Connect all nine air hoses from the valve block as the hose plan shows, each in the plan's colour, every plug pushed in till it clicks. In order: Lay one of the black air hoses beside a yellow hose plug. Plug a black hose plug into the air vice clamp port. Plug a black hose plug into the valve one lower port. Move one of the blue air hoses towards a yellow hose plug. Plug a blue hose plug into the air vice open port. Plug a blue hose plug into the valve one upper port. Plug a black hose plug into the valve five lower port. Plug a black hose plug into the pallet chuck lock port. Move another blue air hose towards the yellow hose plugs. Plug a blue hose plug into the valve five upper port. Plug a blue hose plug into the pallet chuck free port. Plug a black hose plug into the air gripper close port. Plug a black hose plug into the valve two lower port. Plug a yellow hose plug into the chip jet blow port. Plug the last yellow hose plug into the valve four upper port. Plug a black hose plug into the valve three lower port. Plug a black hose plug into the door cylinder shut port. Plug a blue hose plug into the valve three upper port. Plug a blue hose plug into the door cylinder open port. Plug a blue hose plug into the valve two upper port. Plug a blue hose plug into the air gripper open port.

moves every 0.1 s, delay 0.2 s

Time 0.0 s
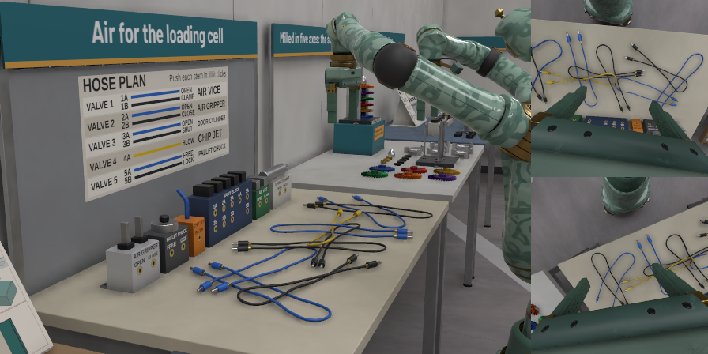C511 R616547717500600500448500415110e673508759 L549541654500600500447500415110e567505586

hold
B501501501
B505504504
R500500499 L500500499 B509509509
B513513513
B516516516
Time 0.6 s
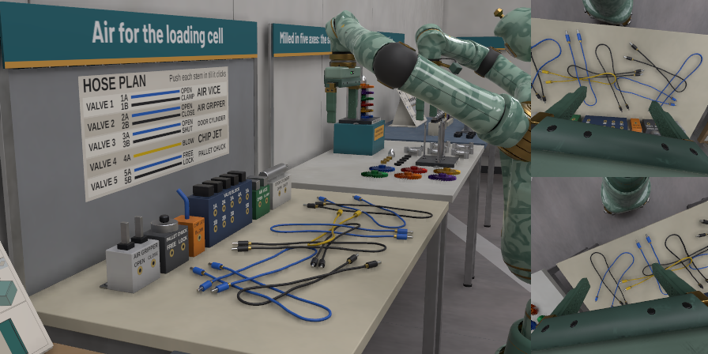C511 R611547715500600500449500414110e668508759 L545541651500600500448500415110e565505584

R500499500 B519518519
B522520522
B522521522
B522522522
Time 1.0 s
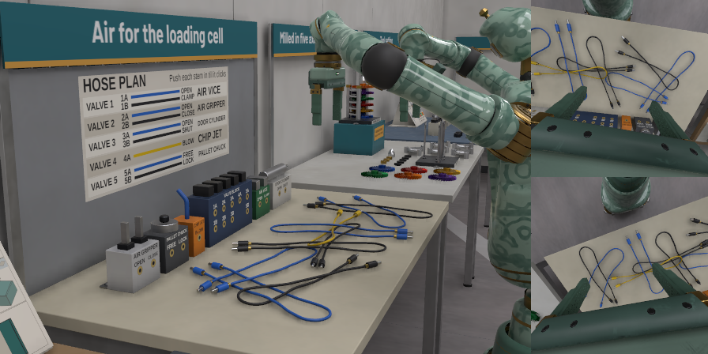C511 R598546709500600500454500411110e651508755 L535541641500600500452500412110e557505575

B521521521
B519518519
L501499501 B516515515
B512511511
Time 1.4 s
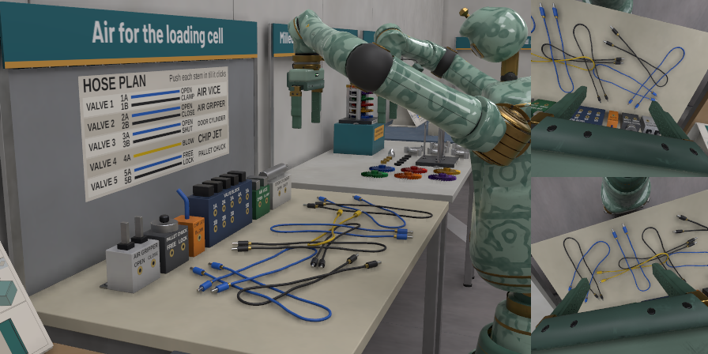C511 R579547699500600500460500409110e632508750 L521541628500600500458500409110e549505564

B507507507
hold
hold
hold
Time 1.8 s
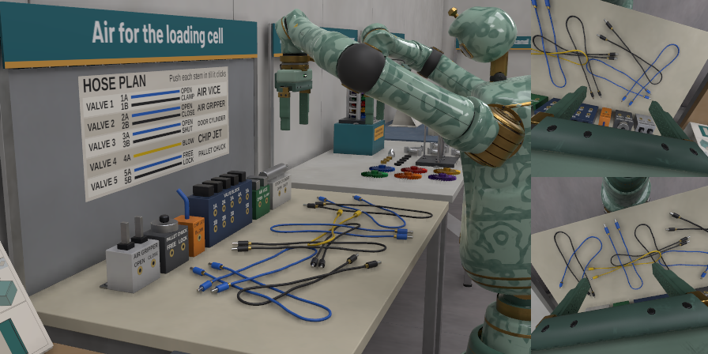C511 R575547697500600500461500408110e625508748 L518541624500600500460500408110e546505560

hold
hold
hold
hold
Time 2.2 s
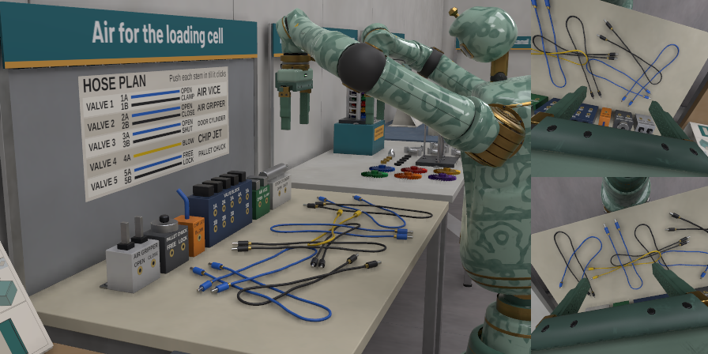C511 R575547697500600500461500408110e625508748 L518541625500600500460500408110e546505561

R502506498500505499495
R502514495499511499484
R503523491499518498500
R505529489498524497489
R506534487497528497500
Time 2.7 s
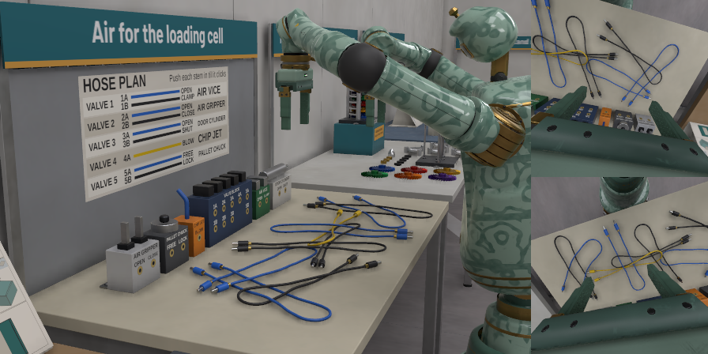C511 R576551696501600499451500413094e623512748 L518541625500600500460500408110e546505561

R506536487497529498488
R505536487497530498500
R505535487497530498489
R505536486496530498500
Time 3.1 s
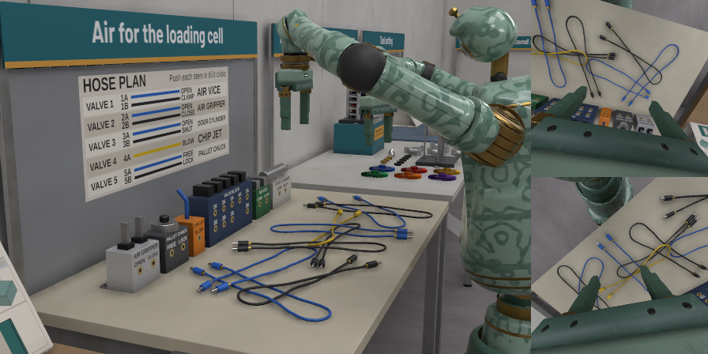C511 R578567690504600494418500443071e619523750 L518541625500600500460500408110e546505561

R505536486496529499488
R504536487496529500500
R504536487496530500489
R504536486496530500500
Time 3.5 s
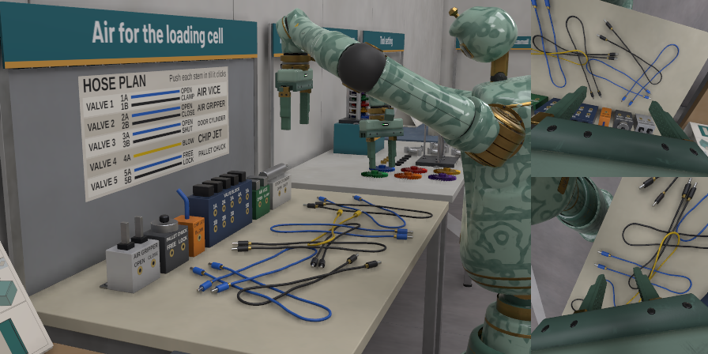C511 R580581685503599488402500478048e618537752 L518541625500600500460500408110e546505561

R505537484496529500491e502538499
R506536480496527501500
R506534477497524501500
R506525477498516501500
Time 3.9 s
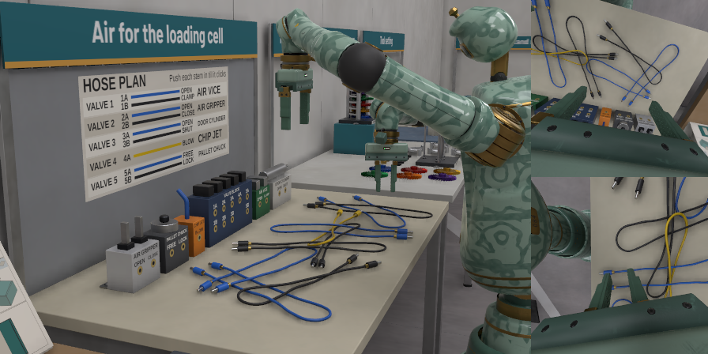C511 R581597679497598483402500521028e618552751 L518541625500600500460500408110e546505561

R506515479499508501500
R504507488
R502502496
hold
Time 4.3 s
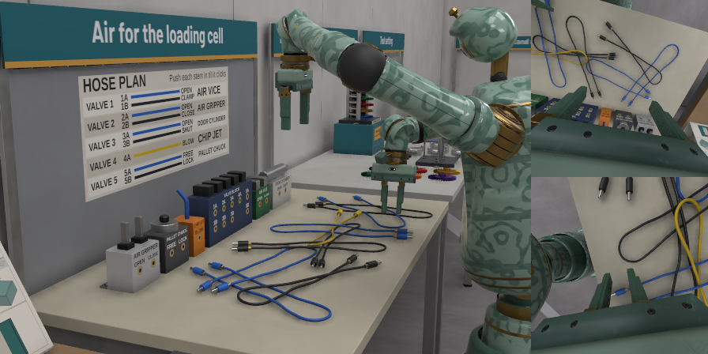C511 R584606670492598481408500540028e615559747 L518541625500600500460500408110e546505561

R501499500
R500500499
R498507497
R495516494500500500495
R492527490
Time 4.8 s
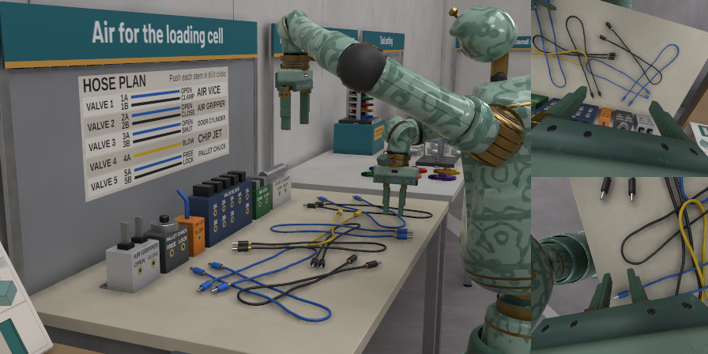C511 R584608669492598481408500540028e615560747 L518541625500600500460500408110e546505561

R490535487499500500497
R490537487
R492533490
R495525494
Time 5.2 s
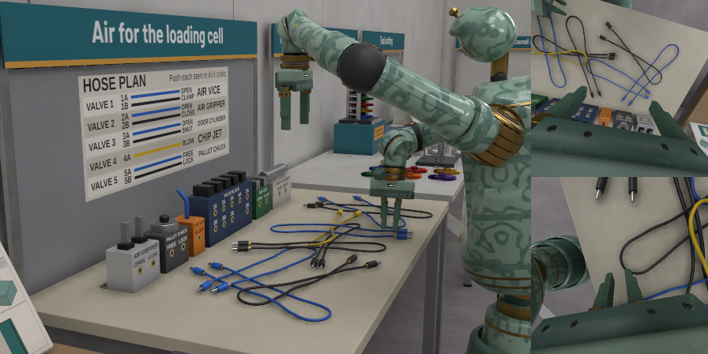C511 R580619665492598481408501540020e613568742 L518541625500600500460500408110e546505561

R499518497
R500512499
R501513499500500500480
hold
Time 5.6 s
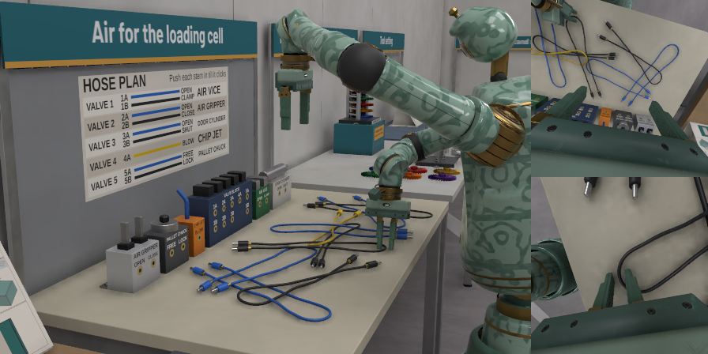C511 R578628663491598481408500540020e613571740 L518540625500600500460500408110e546505561

hold
R499500500500500500509
hold
hold
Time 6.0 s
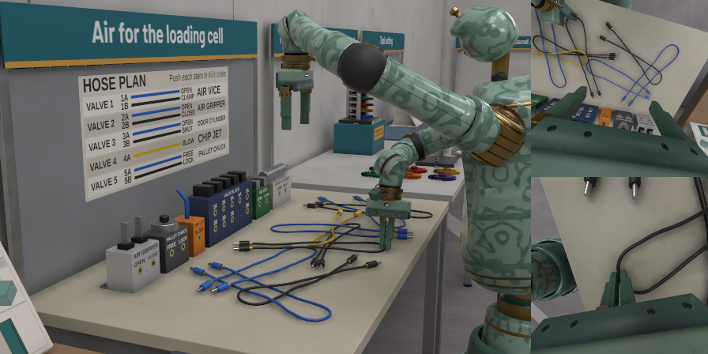C511 R578628663492598481408500540008e612571740 L518541625500600500460500408110e546505561

hold
hold
R501500499500500500486
hold
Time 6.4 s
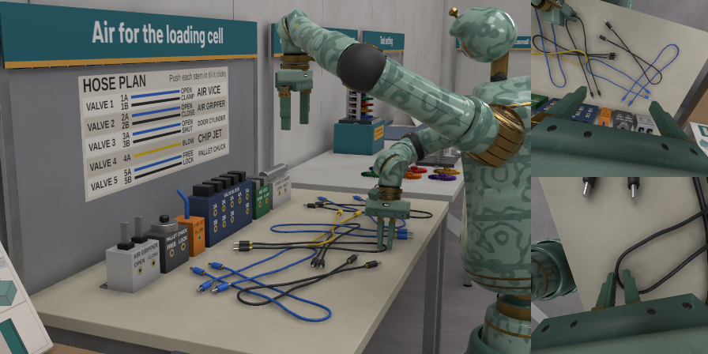C511 R578628663491598481408500540014e612571740 L518541625500600500460500408110e546505561

hold
hold
hold
hold
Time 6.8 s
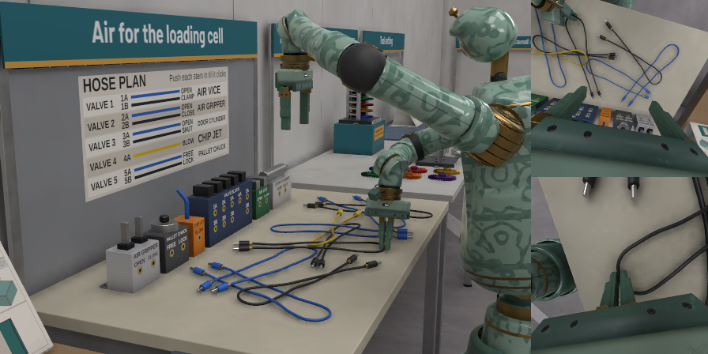C511 R578628663491598481408500540005e612571739 L518541625500600500460500408110e546505561

hold
R501490500
R501480500
R499469500
R498463500499502500500
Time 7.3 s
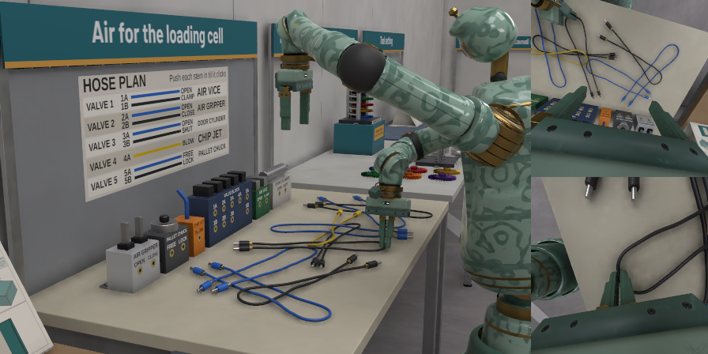C511 R578624663491598481408500540005e612569740 L518541625500600500460500408110e546505561

R497459499498505501500
R496456500498507501500
R494453500498509501500
R492451500497511502500
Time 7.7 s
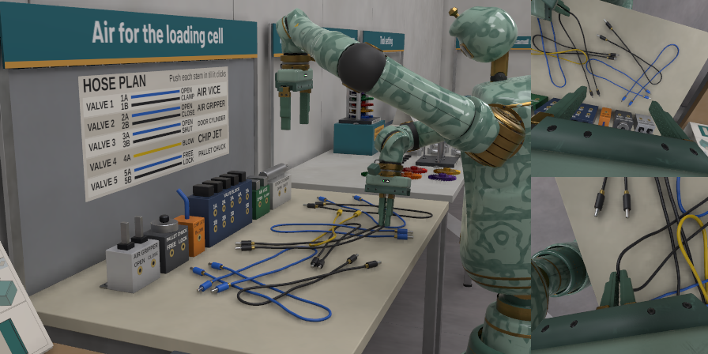C511 R576604663488597479412499547005e609561741 L518541625500600500460500408110e546505561

R491450499496513502500
R490449500496513502500
R490449500497513502500
R490449500497513503500e493476496
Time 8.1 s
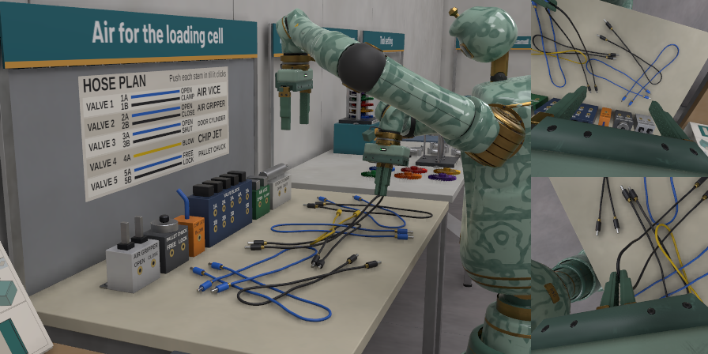C511 R572583663482596477422500562005e607551742 L518541625500600500460500408110e546505561

R491449500497513503500e493476494
R491449500497513503500
R490449501497513504500
R490450501498513504500
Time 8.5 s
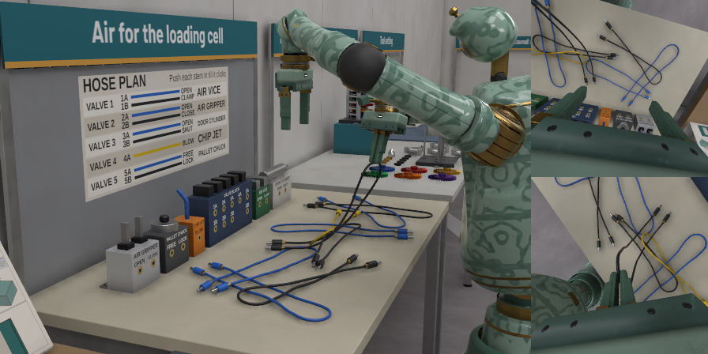C511 R568561663473594477435500576005e604540740 L518541625500600500460500408110e546505561

R491451501498513504500
R492453500498512503500
R494457500498509503500
R496462500499506502500
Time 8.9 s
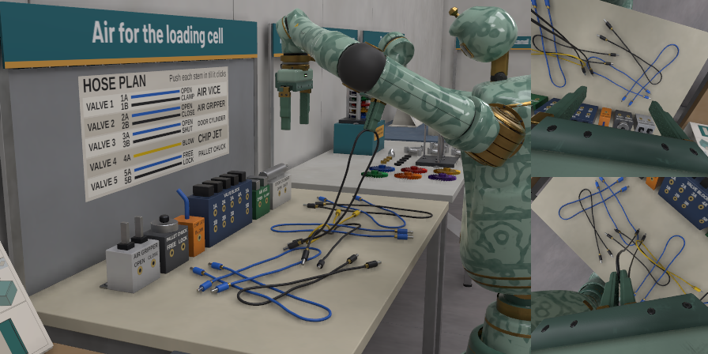C511 R565543663466592479449500586005e603526737 L518541625500600500460500408110e546505561

R497467501500504502500
R498472500500503501500e500483493
R499476500
R500479500
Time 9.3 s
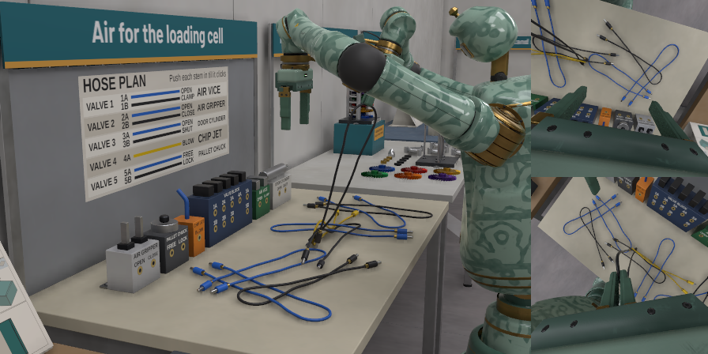C511 R563528663462591481455500589005e604516733 L518541625500600500460500408110e546505561

R500480500
R501480500
R501481500
R501481499
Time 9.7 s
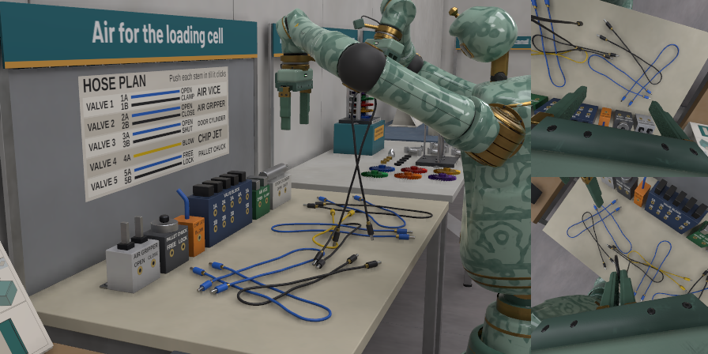C511 R563521663462591481455500589005e605510731 L518541625500600500460500408110e546505561

R500477499
R500474500
R501474500
R501477500
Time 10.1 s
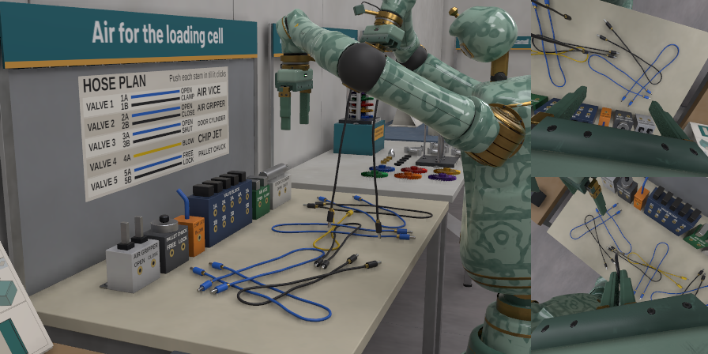C511 R563511663463591481455500589005e607503729 L518541625500600500460500408110e546505561

R500485500500500501500
hold
hold
hold
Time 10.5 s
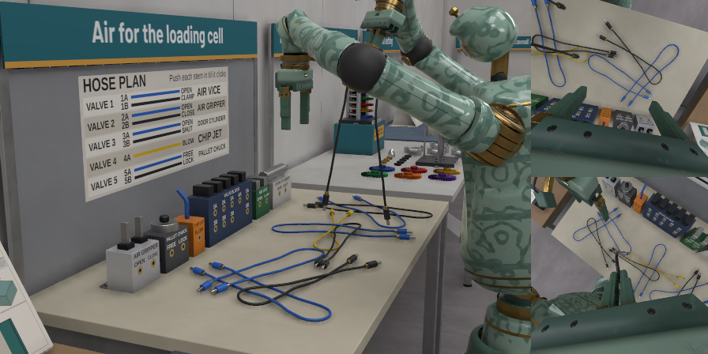C511 R563505663462591481455500589005e609498727 L518541625500600500460500408110e546505561

hold
hold
hold
hold
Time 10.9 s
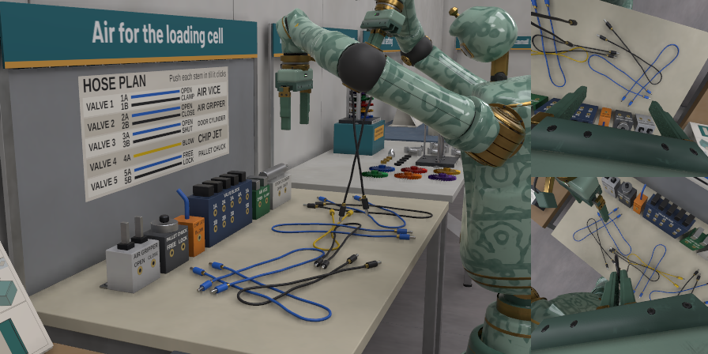C511 R563505663462591481455500589005e609499727 L518541625500600500460500408110e546505561

hold
hold
hold
hold
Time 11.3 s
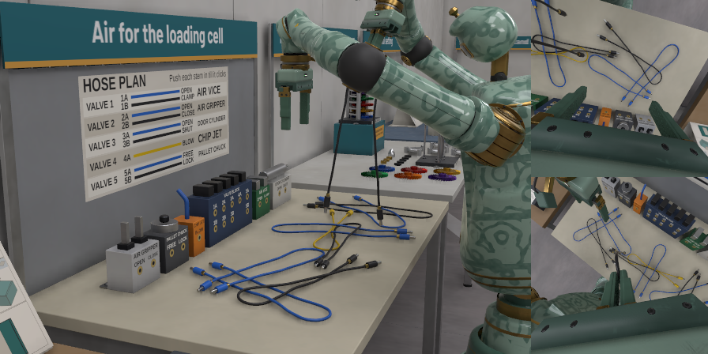C511 R563505663462591481455500589005e609499727 L518541625500600500460500408110e546505561

hold
hold
hold
hold
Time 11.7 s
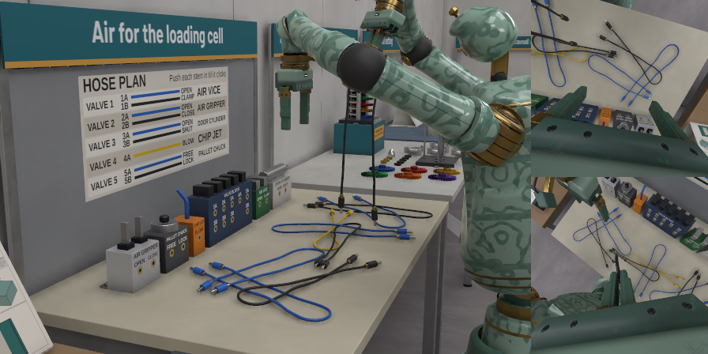C511 R563505663462591481455500589005e609499727 L518541625500600500460500408110e546505561

hold
hold
B503502500
B507507500
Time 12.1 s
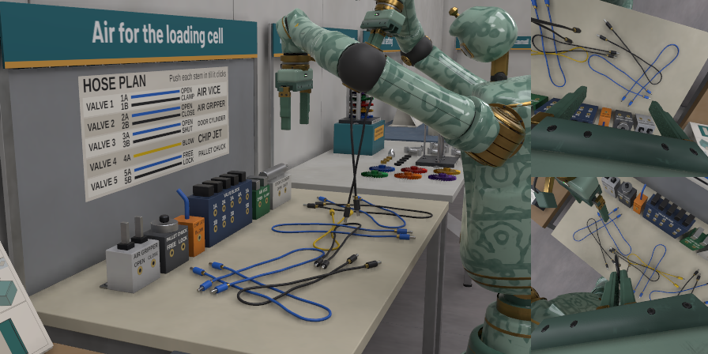C511 R563505663462591481455500589005e609499727 L518541625500600500460500408110e546505561

B512511500
B516515500
B519517500
B521519499
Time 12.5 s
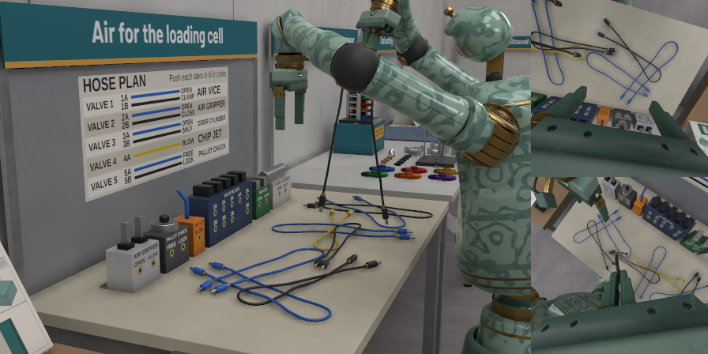C511 R558505661462590481455500589005e603499725 L512541623500600500460500408110e540505558

B522520500
B522519500
B520517500
B516515500
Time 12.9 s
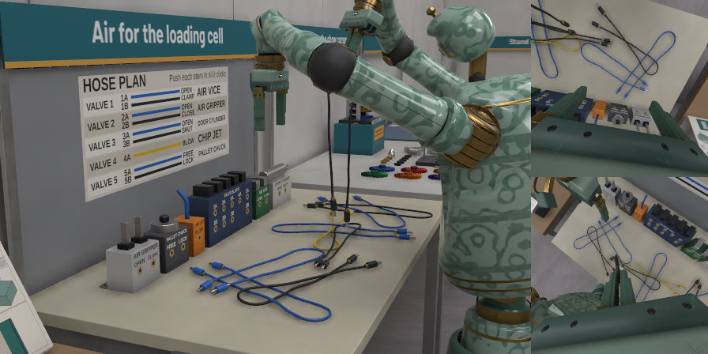C511 R546505657462591481455500589005e592499721 L500541619500600500460500408110e529505555

B512512500
B508507500
hold
hold
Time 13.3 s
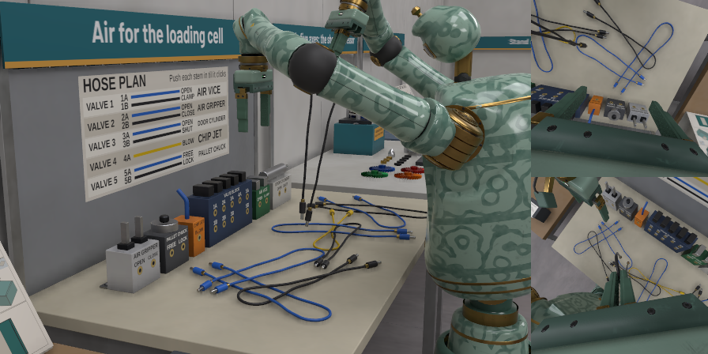C511 R539505654462591481455500589005e585499719 L493541616500600500460500408110e522505552

hold
hold
hold
hold
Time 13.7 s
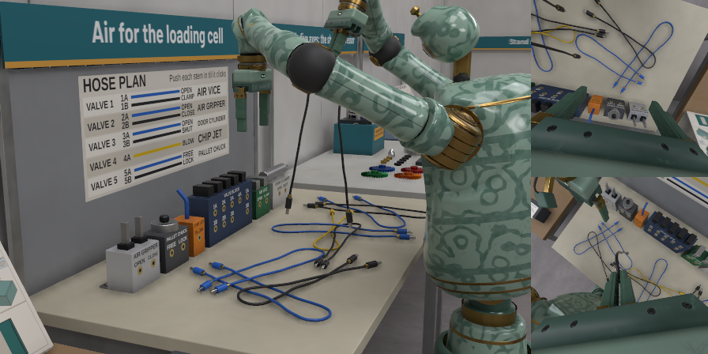C511 R539505655462590481455500589005e585499719 L494541617500600500460500408110e522505552

hold
hold
hold
hold
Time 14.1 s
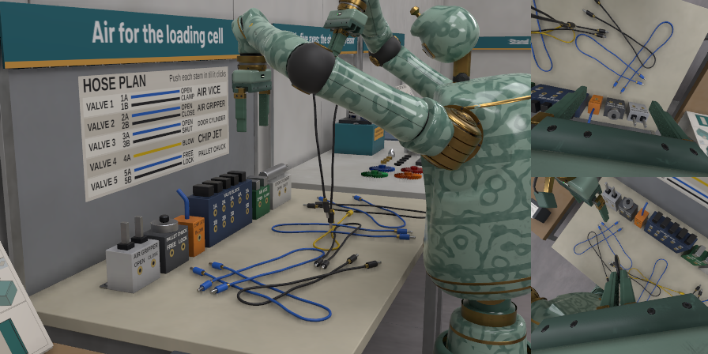C511 R539505655462591481455500589005e585499719 L494541617500600500460500408110e522505552

hold
hold
R493502502500503500500
R483505505500507500500
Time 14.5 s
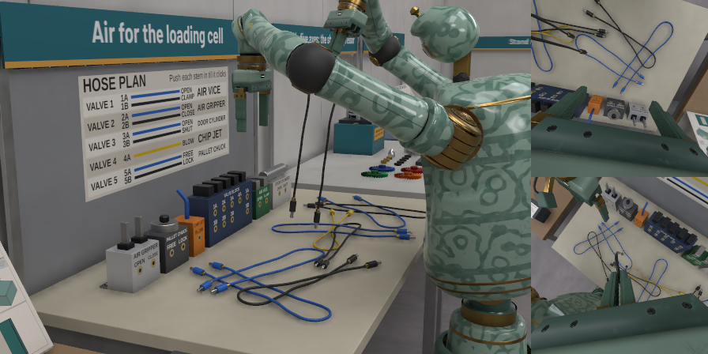C511 R539505655462590481455500589005e585499719 L494541617500600500460500408110e522505552

R471510509500513500500
R463513512500517500500
R458514513500518500500
R456515514500519501500
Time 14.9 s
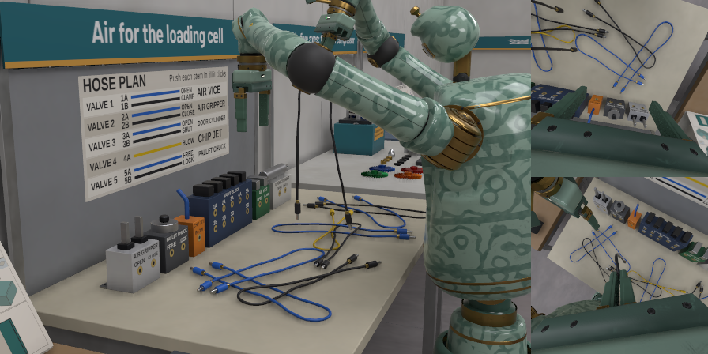C511 R528509658460591488471500596005e582500716 L494541617500600500460500408110e522505552

R457516515500519501500
R461518515500519501500
R474522516500514501500
R488526516501509501500e494519509
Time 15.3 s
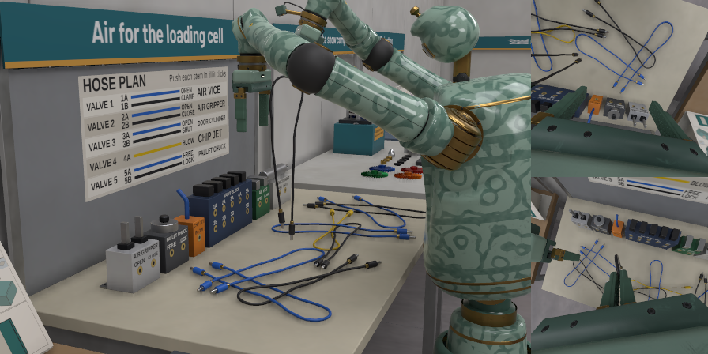C511 R510516664459591498497501600005e577502710 L494541617500600500460500408110e522505552

R501526516
R508524513500502500500
R512522512
R513524513
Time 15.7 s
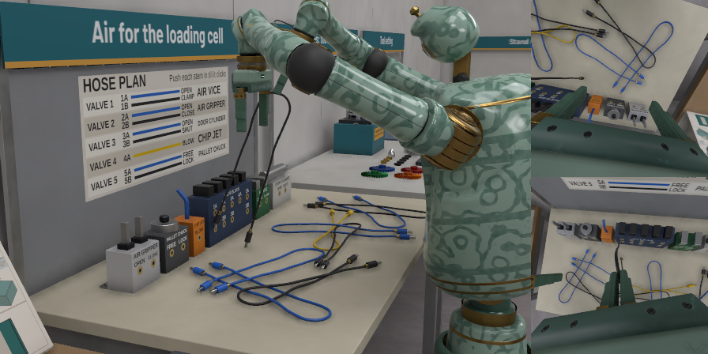C511 R508527670458591503506500600005e576510716 L494541617500600500460500408110e522505552

R514526516
R516528520500500499500
R520529526500500498500
R523530529
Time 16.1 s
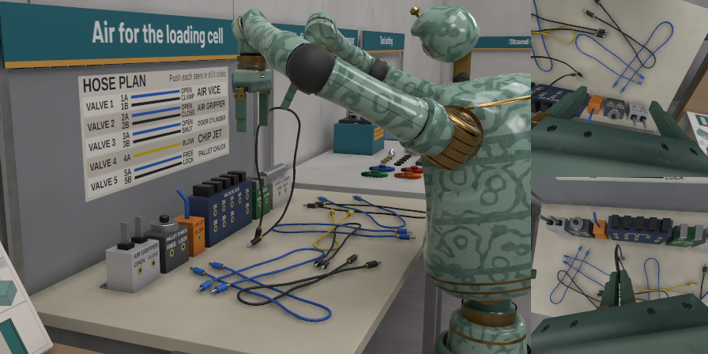C511 R513538677458591503506500600005e580518727 L494541617500600500460500408110e522505552

R525531531500500498500
R525532531500500497500
R525532531500500497500e528527526
R525532532500500497500e531525524
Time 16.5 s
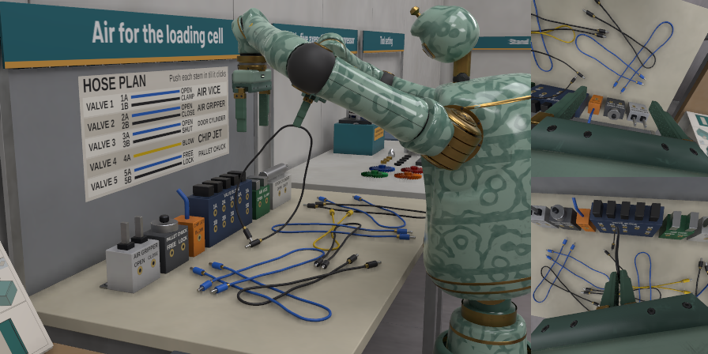C511 R523552690460592502506500600005e590528740 L494541617500600500460500408110e522505552

R525531532500500497500e534522522
R525531531
R524532530500500498500
R524533530500500498500
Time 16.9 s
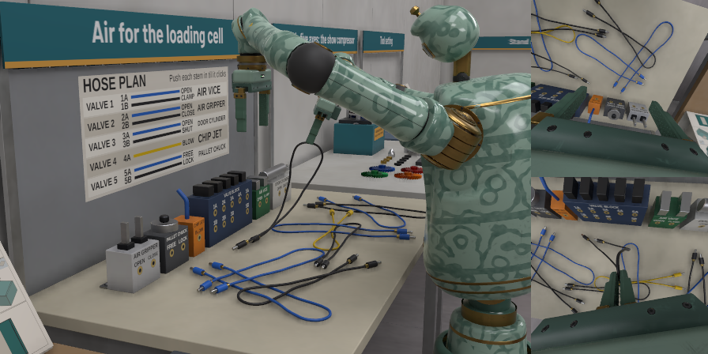C511 R534567706463593502506500600005e604538749 L494541617500600500460500408110e522505552

R523533530500500498500
R523534530500500498500
R523534530500500497500
R523534529500500497500
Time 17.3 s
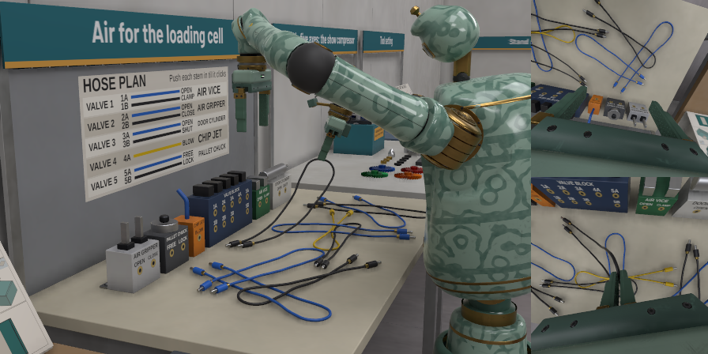C511 R542580717465594502506500600005e620545755 L494541617500600500460500408110e522505552

R522535528
R522535528500500498500
R522536528500500498500
R521536528500500498500
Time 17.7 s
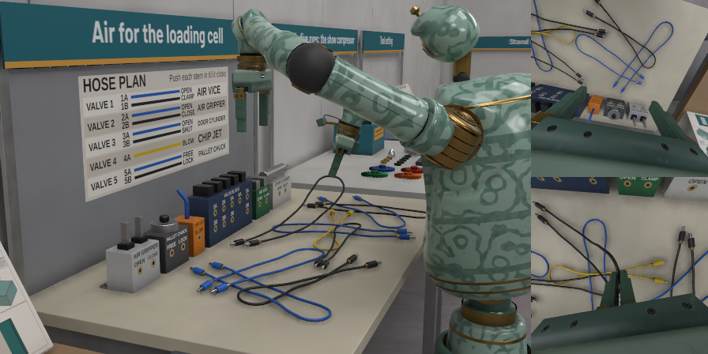C511 R551595730469595502506500600005e635549757 L494541617500600500460500408110e522505552

R521537528500500498500
R521536527500501498500
R521536527500501498500
R519534526500500498500
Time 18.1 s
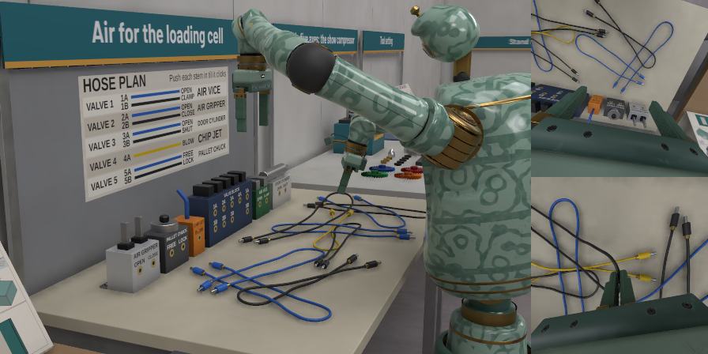C511 R559611742472596501506500600005e646550756 L494541617500600500460500408110e522505552

R516528521
R512519515500500499500
R507509508
R502503502
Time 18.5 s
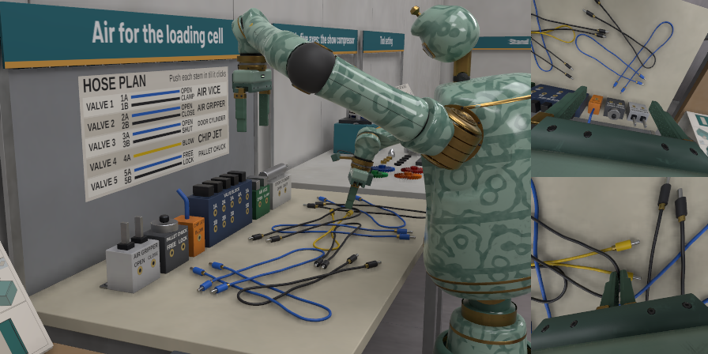C511 R566624752474597501506501600005e650551755 L494541617500600500460500408110e522505552

hold
hold
hold
hold
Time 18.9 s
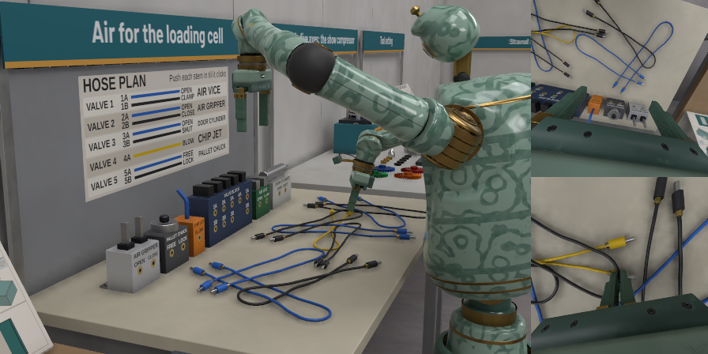C511 R566624752474597501506500600005e650551755 L494541617500600500460500408110e522505552

R500500499500500500523
hold
hold
hold
R500497500
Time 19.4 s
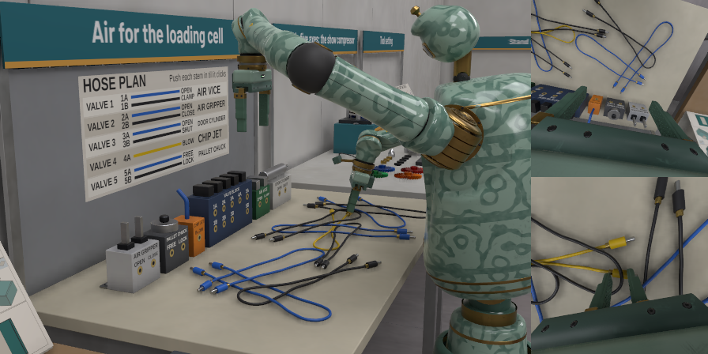C511 R566624752474597501506500600028e650551755 L494541617500600500460500408110e522505552

R500492500
R500487499500499500500
R497483497500497501500
R493477493500495502500
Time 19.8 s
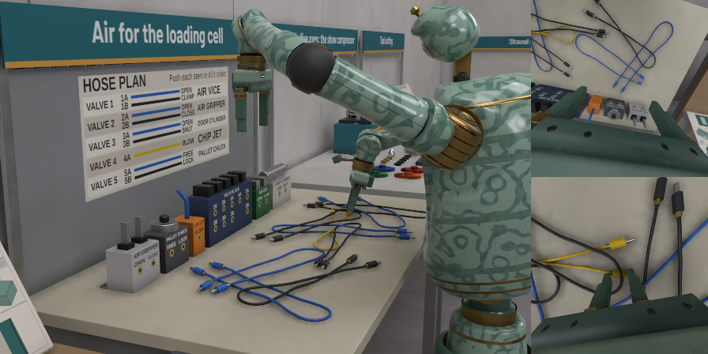C511 R566622752474597501506500600028e651550755 L494541617500600500460500408110e522505552

R487468489501491504500
R481463484500488506500
R473466477499485507500
R466474471499484507500
